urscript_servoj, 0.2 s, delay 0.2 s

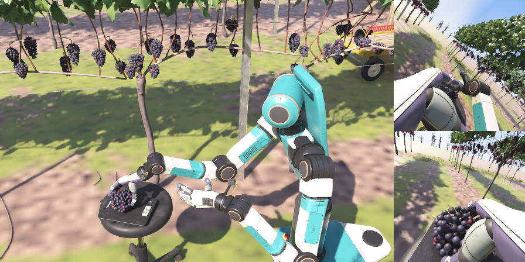R joints 69 -12 -3 65 164 66 -135, 847 -55 632, 30 31 -90, 86 -49 12, 89, tips 15 2 123, 21 108 115, 4 104 123, -13 101 121, -28 101 99. L joints 29 25 -4 134 54 -51 72, 558 70 779, 19 -97 -13, -98 -19 -4, 93, tips 15 10 122, 21 -103 119, 4 -105 123, -13 -106 119, -28 -102 98. Torso joints 93. Camera 703 1217 1748, -12 -84 -53, -99 15 -2
servoj([1.2011, -0.2075, -0.0532, 1.1423, 2.8643, 1.1453, -2.3548]) # right
rq_move(10) # right
set_thumb([0.015, 0.002, 0.123]) # right
set_index([0.021, 0.108, 0.115]) # right
set_middle([0.004, 0.104, 0.123]) # right
set_ring([-0.013, 0.101, 0.121]) # right
set_little([-0.028, 0.101, 0.099]) # right
servoj([0.4987, 0.4399, -0.0721, 2.3460, 0.9416, -0.8849, 1.2597]) # left
rq_move(0) # left
set_thumb([0.015, 0.010, 0.122]) # left
set_index([0.021, -0.103, 0.119]) # left
set_middle([0.004, -0.105, 0.123]) # left
set_ring([-0.013, -0.106, 0.119]) # left
set_little([-0.028, -0.102, 0.098]) # left
set_torso([0.093])

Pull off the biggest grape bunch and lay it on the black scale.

servoj([1.1869, -0.2039, -0.0533, 1.1391, 2.8623, 1.1276, -2.3513]) # right
rq_move(50) # right
set_thumb([0.014, 0.027, 0.122]) # right
set_index([0.021, 0.103, 0.117]) # right
set_middle([0.004, 0.093, 0.124]) # right
set_ring([-0.013, 0.098, 0.122]) # right
servoj([0.5000, 0.4391, -0.0746, 2.3452, 0.9414, -0.8848, 1.2593]) # left
